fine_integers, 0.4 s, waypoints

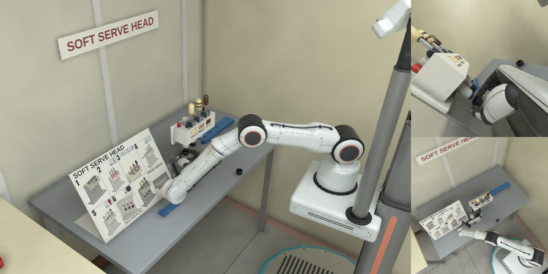R 733 53 106, 76 -63 -12, -64 -77 1, 13, tips 21 43 176, 22 90 177, 9 64 89, -14 60 80, -31 59 72. Base. Camera -67 1296 1128, 41 -74 -53, -87 -50 1
73309,5300,10633,19404,-6920,17159,1276,2148,4288,17614,2193,8956,17748,886,6433,8925,-1402,6021,7969,-3107,5929,7199,0,0,0

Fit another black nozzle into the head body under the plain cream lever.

73322,5130,12030,19568,-7023,17073,0,2336,6073,17114,2439,7401,17286,915,6375,8964,-1421,6052,7950,-3037,5895,7228,-1,9,2
